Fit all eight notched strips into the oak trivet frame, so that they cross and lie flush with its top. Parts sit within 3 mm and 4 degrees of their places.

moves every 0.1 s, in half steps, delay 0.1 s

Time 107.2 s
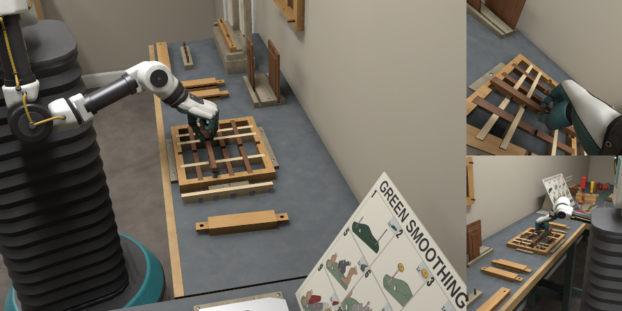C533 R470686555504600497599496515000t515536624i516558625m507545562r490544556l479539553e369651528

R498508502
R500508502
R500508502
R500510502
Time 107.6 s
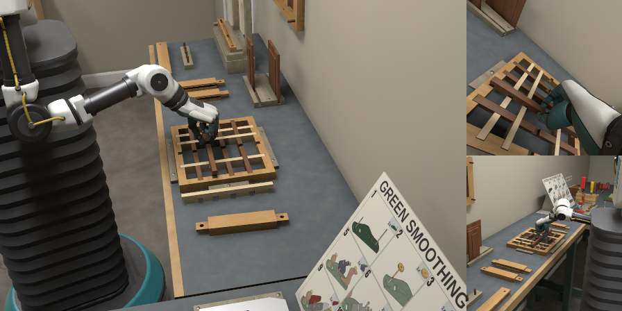C533 R470688556504600497599496515000t515536624i516558625m507545562r490544556l479539553e368651528

R498510500
R498508502
R498508502
R500508502
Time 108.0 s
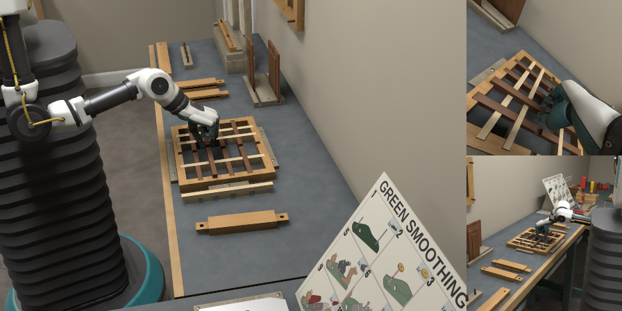C533 R470691555504600497599496515000t515536624i516558625m507545562r490544556l479539553e368651529

R500510502
R500508502
R500508502
R498508502
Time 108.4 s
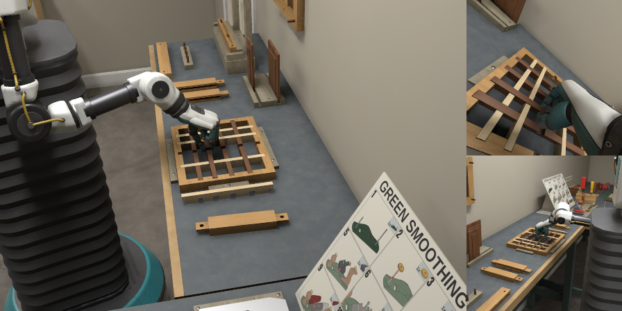C533 R470693555504600497599496515001t515536624i516557625m507545562r490544556l479539553e368651529

hold
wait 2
Rt501507498i501494498l500499501
Rt500501500i500500501l500500501
Rt500498500i500502500l500501500
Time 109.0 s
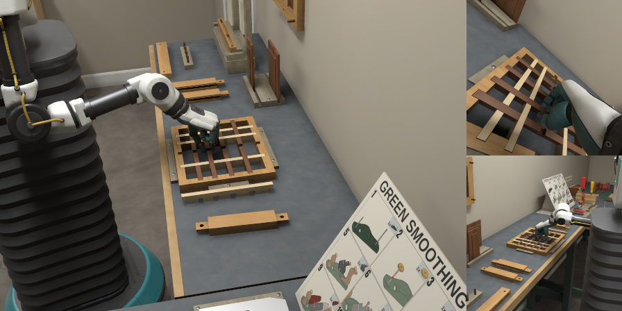C533 R470694555505600497599496515002t515535624i516559626m507545562r490544556l479539553e368651529

Rt500496500i500503499l500501500
R500500502t500494500i499505499m500500502r500499502l501500501
Ri499505500m500499507r500498505l501499504
Rm500499505r500499503
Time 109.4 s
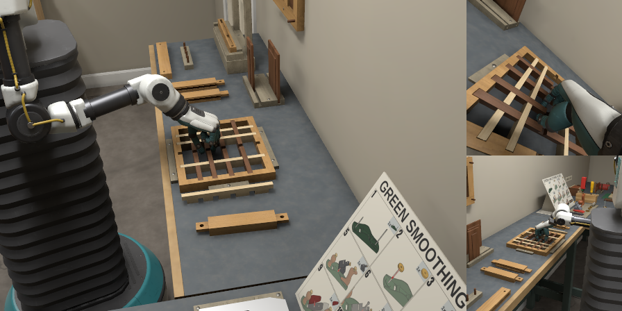C533 R470694556504600497599496515009t515530624i515564625m507544565r490542558l479539555e368651529

Rm499499507r500498505l500500503
R498490502t501498500m499500505r500500504l500500503
R498478502m500500505l500500502
R500462500500498500500r500500502
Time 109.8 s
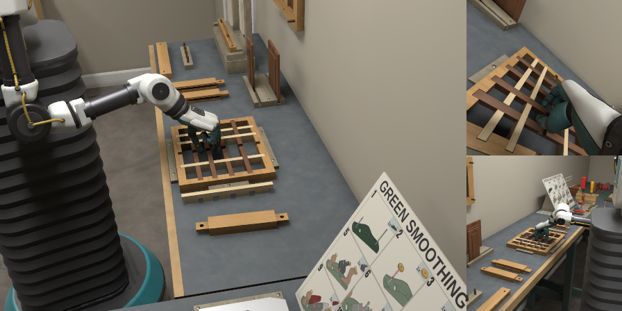C533 R470693556504600497599496515011t515529624i515565625m506543572r490542563l478539559e368651529

R503448494500492500500m500500502l500500501
R507450477500476500500r500499501
R512466454500456500500r500499501
R514486440500442502500r500499501
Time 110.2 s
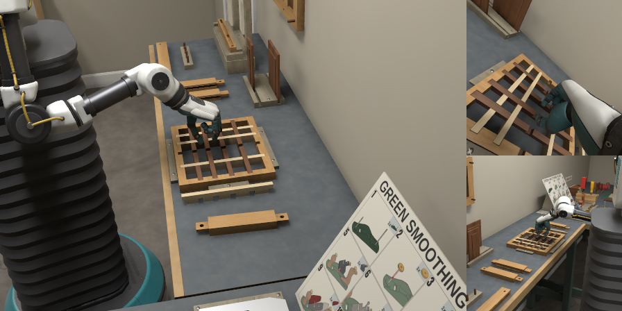C533 R471684551505600498595496530011t515528624i515565625m506543574r490541565l478539560e372646514

R517494435501438504500r500500501
R518496437501438504500r500500501
R516496441500440502500
R516496441500442502500
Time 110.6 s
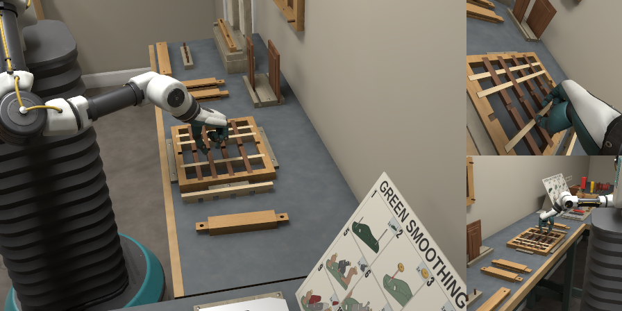C533 R474684537503600499573498568011t515528624i515565625m506543574r490540566l478539560e384624487

R516496439500444502500
R518496439500442502500
R518496439500440502500
R518496439501438504500
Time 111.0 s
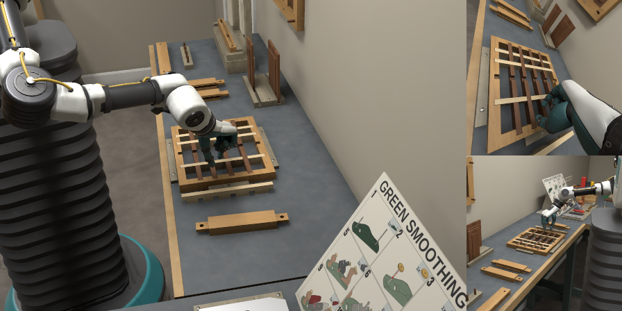C533 R478684524502600500540499592011t515528624i515565625m506543574r490540566l478539560e395612482

R518496437498436502500
R517496435498432502500
R512500444498440502500
R507506461498456502500
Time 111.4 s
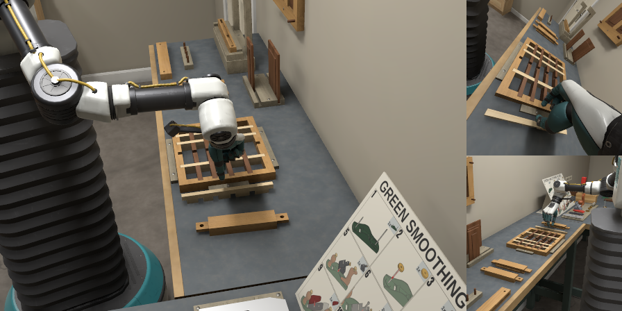C533 R482684511501600501497499600011t515528624i515565625m506543574r490540566l478539560e409617494

R501512480498474502500
R499514492498488500500
R498510500
R496502503
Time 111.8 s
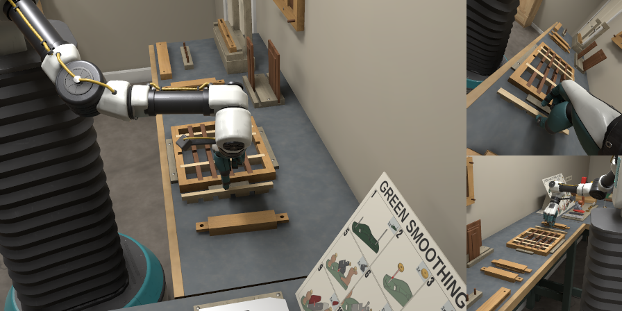C533 R482687508500600500484500599011t515528624i515565625m506543574r490540566l478539560e414619500

hold
hold
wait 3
R496496501
hold
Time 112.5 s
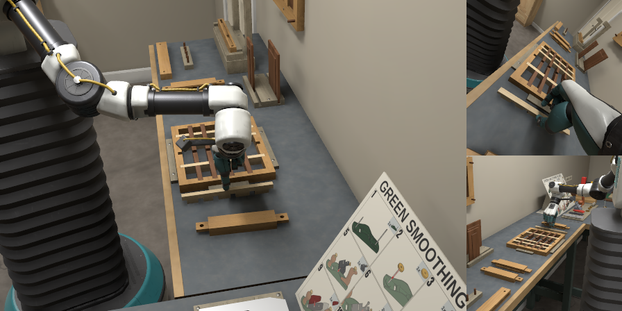C533 R482687508500600500485500599011t515528624i515565625m506543574r490540566l478539560e414619500

R496494501
hold
hold
hold
R498502502
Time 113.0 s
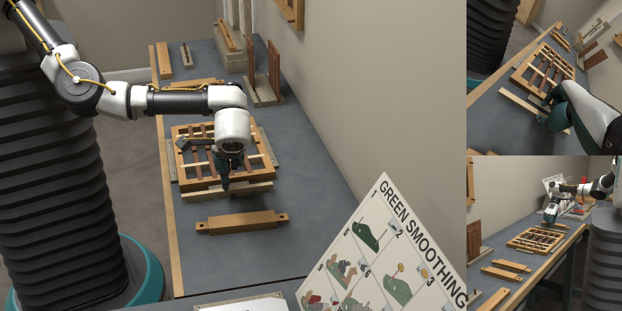C533 R482687507500600500485500599011t515528624i515565625m506543574r490540566l478539560e414619499

R498508502
R496518503500500502500
R496526501
R498522502
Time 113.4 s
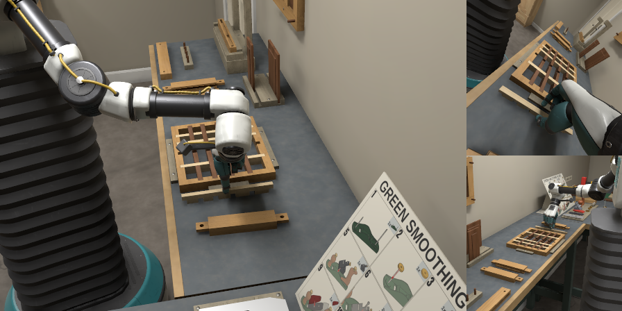C533 R482691507499600500485500599011t515528624i515565625m506543574r490540566l478539560e416620503

R498512502
R496504503
hold
R496496503
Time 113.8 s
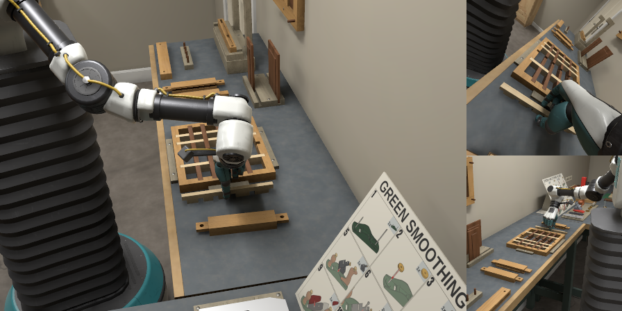C533 R482693507499600500485500599011t515528624i515565625m506543574r490540566l478539560e417620505

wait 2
Rt499504500i500496500
hold
Rt500504500i501495500
Rt500504500i500495500
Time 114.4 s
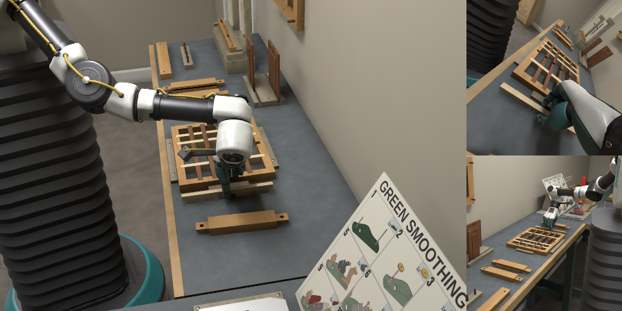C533 R482693508499600500485500599006t515532624i515562625m506543574r490540566l478539560e417620505

Ri500495500
Rt500503500i500495500
Rt500502499i500497499
Rt501507498i501493497m500500498r500500498l501501498
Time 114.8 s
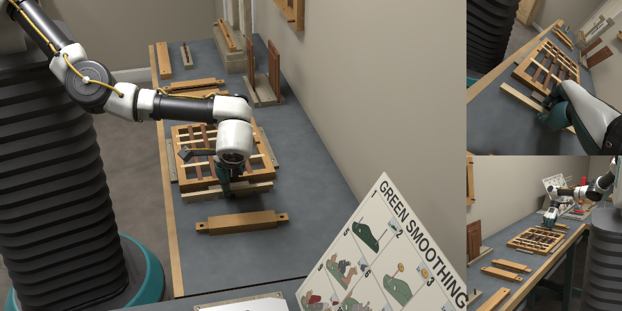C533 R482693508500600500485500599002t515533624i516558626m506543574r490540566l478539560e417620505

Rt501512496i502489495m500500497r500500497
Rt501513496i502489496m500500497r500500497l501500497
R496490503i502489496m500500497r500500497l501500497
R496480503m500500497r500500497
